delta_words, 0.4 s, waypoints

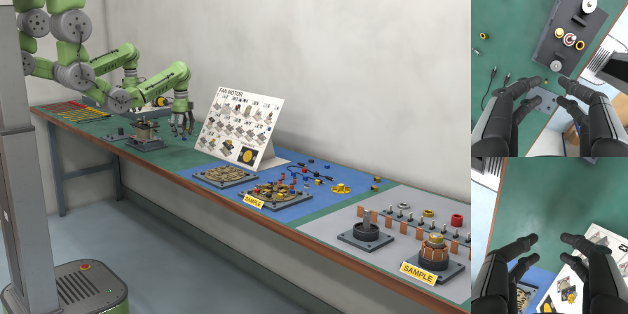R -229 533 2018, 0 100 0, 42 0 91, 33, tips 19 -25 146, 18 25 146, -18 25 147, -18 -25 147. L -480 477 2263, 1 100 0, -44 0 -90, 24, tips 19 20 147, 18 -20 146, -18 -20 147, -18 20 147. Base. Camera 641, 0 30 95, 100 2 0

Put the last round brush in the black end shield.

R right 0 tipaway 0 open 1t500500500i500500500m500500500r500500500 L left 23 down 7 away 10 ccw 34t500500500i500500500m500501500r500500500 B500500500
